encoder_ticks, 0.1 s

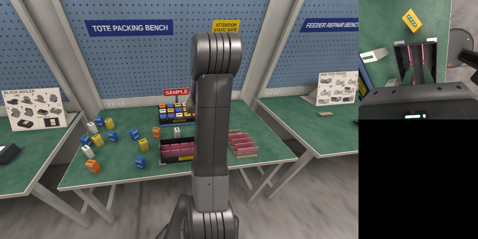R joints -25 34 99 0 46 -95, 476 121 129, 0 0 -100, -87 -50 0, 22. Torso joints 475. Base. Camera -90 33 727, 72 29 -63, 38 -93 0
1766,2440,3177,2050,2574,966,22,475,0,0,2048

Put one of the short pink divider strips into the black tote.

1861,2477,3114,2048,2600,872,22,475,0,0,2048
